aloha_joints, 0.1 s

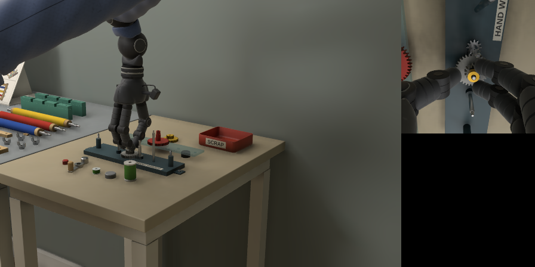R joints 121 27 -120 111 -68 23 -18, 697 -103 50, -5 -2 -100, -99 -16 5, 15, tips 0 -20 176, 15 17 177, -15 17 177. Torso joints 547. Base. Camera -244 -1187 506, 72 64 -29, 67 -74 2
[2.113, 0.466, -2.093, 1.942, -1.186, 0.396, -0.315, 0.10, 0.000, -0.020, 0.176, 0.015, 0.017, 0.177, -0.015, 0.017, 0.177, 0.547, 0.000, 0.000, 0.000]

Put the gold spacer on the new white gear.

[2.126, 0.468, -2.084, 1.942, -1.197, 0.412, -0.317, 0.17, 0.000, -0.024, 0.176, 0.015, 0.026, 0.178, -0.015, 0.028, 0.178, 0.547, 0.000, 0.000, 0.000]
